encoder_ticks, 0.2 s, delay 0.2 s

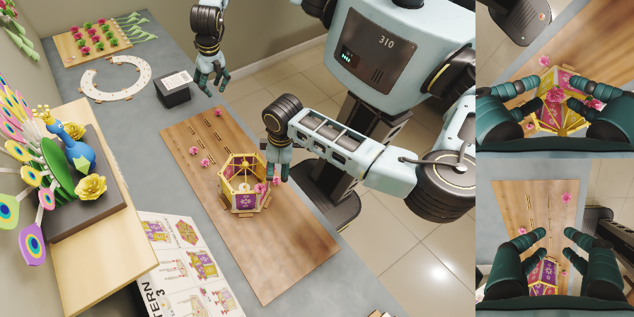R joints 106 70 -106 117 -86 86 46, 423 -287 210, 0 0 -100, -100 1 0, 25, tips 19 -20 131, 19 21 131, -19 21 131, -19 -21 131. L joints 90 26 -98 104 -89 85 127, 406 50 158, -7 4 -100, 65 76 -2, 35, tips 19 25 110, 19 -25 110, -19 -25 110, -19 25 110. Torso joints 734. Base. Camera 709 322 789, -30 -47 -83, -85 53 0
3252,2842,841,3375,1070,3030,2575,25,19,-20,131,19,21,131,-19,21,131,-19,-21,131,3070,2347,938,3234,1038,3019,3495,35,19,25,110,19,-25,110,-19,-25,110,-19,25,110,734,0,0,2048

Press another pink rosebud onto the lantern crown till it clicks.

3252,2842,841,3374,1070,3030,2575,25,19,-20,131,19,21,131,-19,21,132,-19,-22,132,3077,2349,944,3237,1043,3025,3496,33,19,24,109,19,-24,109,-19,-23,109,-19,23,109,734,0,0,2048
